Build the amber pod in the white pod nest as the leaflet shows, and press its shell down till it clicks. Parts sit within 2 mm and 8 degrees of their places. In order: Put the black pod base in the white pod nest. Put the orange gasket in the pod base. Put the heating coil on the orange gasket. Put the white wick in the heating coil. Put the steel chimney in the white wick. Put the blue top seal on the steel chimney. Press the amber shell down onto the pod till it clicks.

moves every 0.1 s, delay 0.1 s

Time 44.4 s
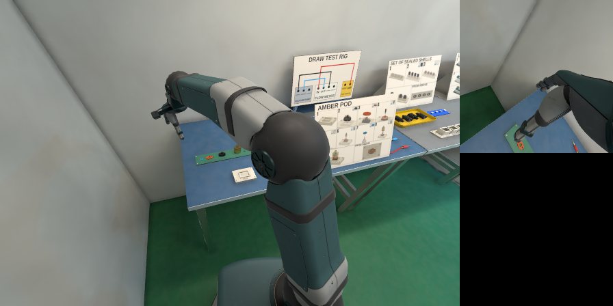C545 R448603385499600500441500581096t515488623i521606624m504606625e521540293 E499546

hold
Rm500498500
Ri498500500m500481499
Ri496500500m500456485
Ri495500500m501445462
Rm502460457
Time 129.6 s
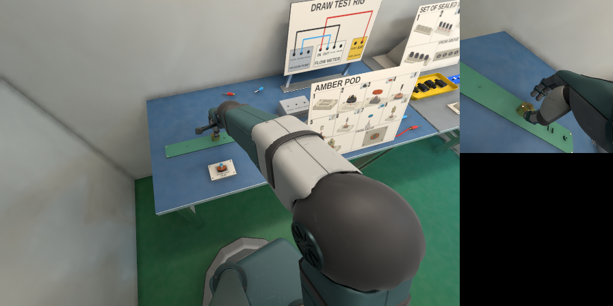C560 R486638356490599498478500597034t515522624i524571626m506572625e530543257 E564560

R500515500
R500513499
R500509500
R500504500
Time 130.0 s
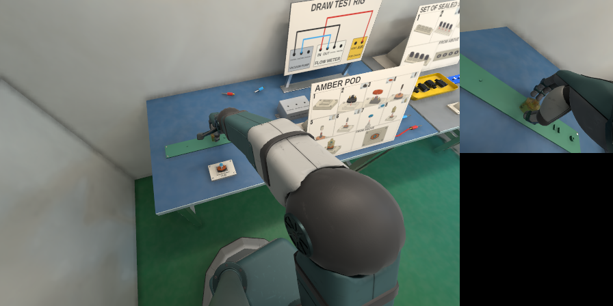C560 R486644356490599498477499597034t515522624i524571626m506572625e529545259 E564560

hold
hold
Rt500505500i500495500m500495500
hold
Rt500505500i500494500m500495500
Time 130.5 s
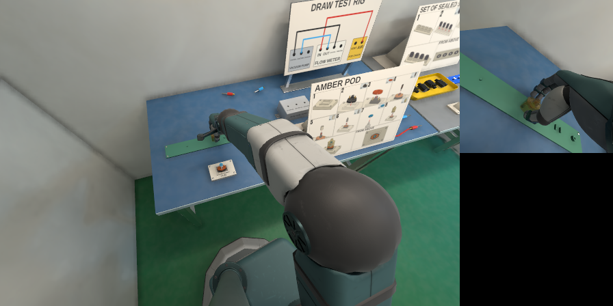C560 R486644356490599499477499597030t515524624i524569626m506569625e529545260 E564560

Rt500505500i500494500m500495500
Rt500504500i500494500m500495500
Rt500504500i500494500m500495500
Rt500499500m500495500
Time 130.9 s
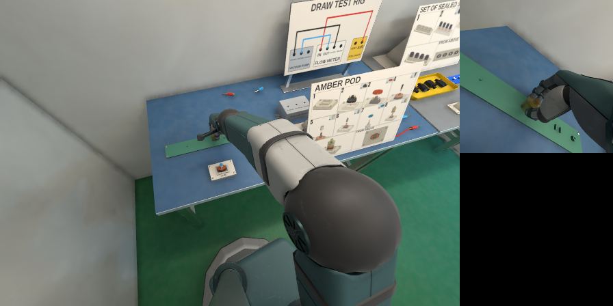C560 R486644356490599499477499597018t515529625i524562626m506563625e529545260 E564560

Rt500501500i500498500m500499500
Rt500506498i499497499m500499499
Rt501512497i499496498m500498498
Rt501513497i499495498m500496498
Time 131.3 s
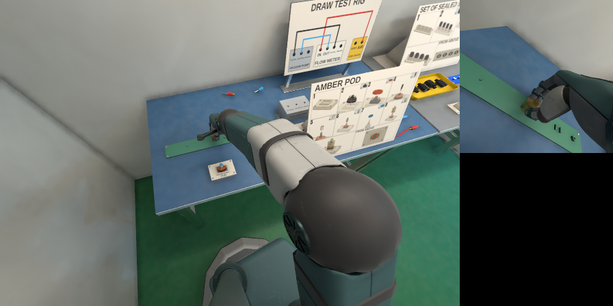C560 R486644356490599499477499597016t515530624i524561626m506562625e529545260 E564560

hold
Ri499494498
hold
hold
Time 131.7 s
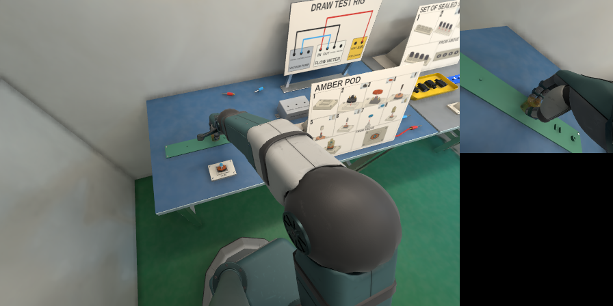C560 R486644356490599499477499597015t515531624i524561626m507562625e529545260 E564560

R500495499
R501489499
R501485498
R501484495
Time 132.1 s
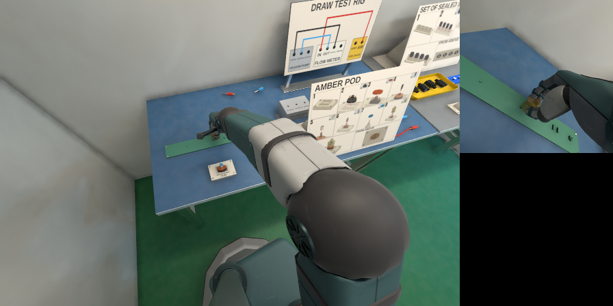C560 R487640356490599499477499597015t515531624i524561626m507562625e529544258 E564560

R502484486500500500500
R505484477
R506487470500499500500
R506489467
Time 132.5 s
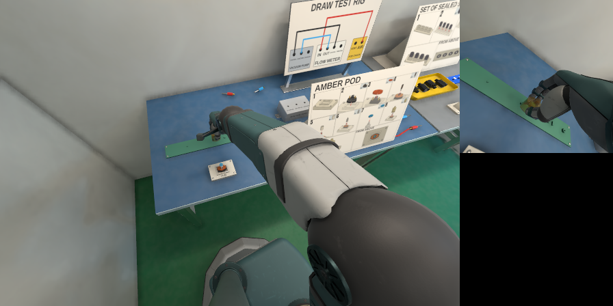C560 R488635348490599499476499597015t515531624i524561626m507562625e531539252 E564560

R507489463499499500500
R508489460
R507490464
R505492471499500500500
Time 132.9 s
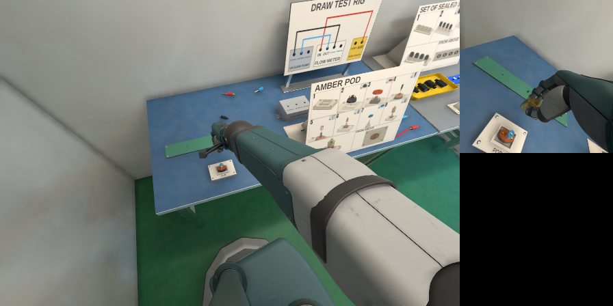C560 R491630332489599499475499597015t515531624i524561626m507562625e536532239 E564560

R504495477499500500500
R504497480
R503501484
R501504490500499500500
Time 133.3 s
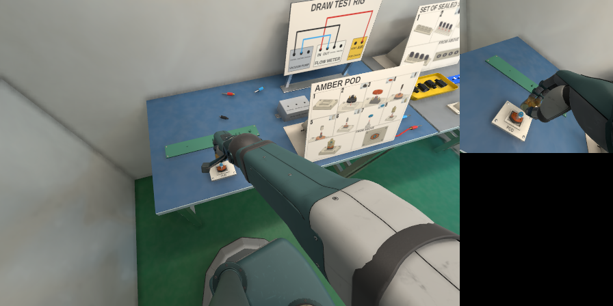C560 R494628322488599498475499597015t515531624i524561625m507562625e540529229 E564560

R500504495
R500503498
R500502500
hold
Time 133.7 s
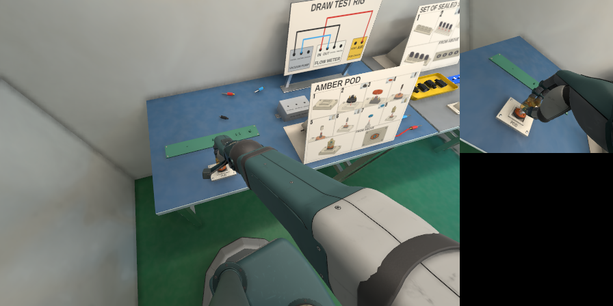C560 R494630320489599498474499597015t515531624i524561626m507562625e540528228 E564560

hold
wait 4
R500501500499500500500t502511497
R500503500
R500508500499500499500
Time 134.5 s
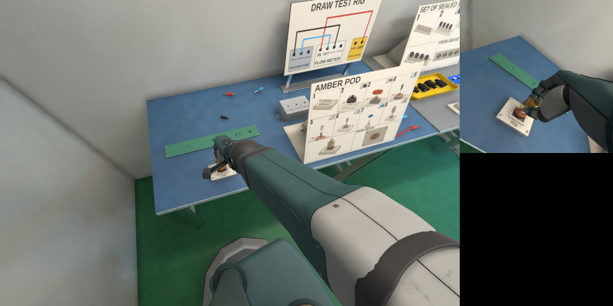C560 R494630320489599497474500597015t515531624i524561626m507562625e540528228 E564560

R500513500
R500515500500500500500
R500514500
R500509500
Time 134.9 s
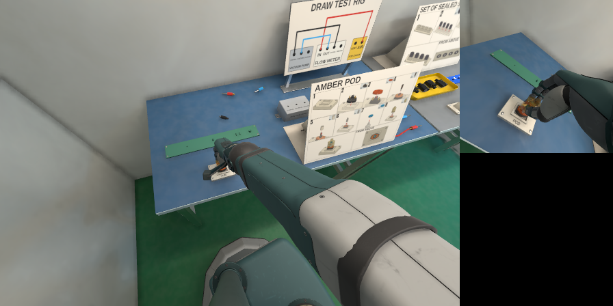C560 R494636320489599497474500597015t515531624i524561626m507562625e538530232 E564560

hold
hold
R501500499
hold
